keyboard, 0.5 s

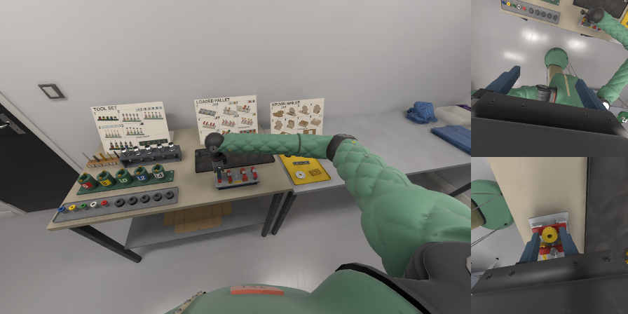R -86 644 517, 0 100 0, -22 0 98, 39. L -319 -130 225, 0 100 0, 98 0 17, 110. Base. Head -10 45. Camera 740, 0 71 70, 100 0 0

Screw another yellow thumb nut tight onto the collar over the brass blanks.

R> d17 r15 w38 q52 z3
